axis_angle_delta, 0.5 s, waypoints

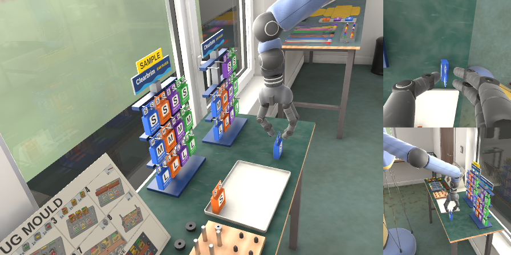R 687 -387 102, -12 1 -99, -98 -16 11, 28, tips 0 -26 177, 15 24 178, -15 24 178. Base. Camera 324 494 692, 57 -65 -50, -80 -59 -13

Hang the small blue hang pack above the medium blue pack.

position: -3.6 -0.7 0.9; rotation: 0.56 -0.47 -0.68 28.7; gripper: 6.8; thumb: 0.0 -2.0 0.0; index: 0.0 2.1 0.0; middle: 0.0 2.0 0.0
base: 0.0 0.0 0.0
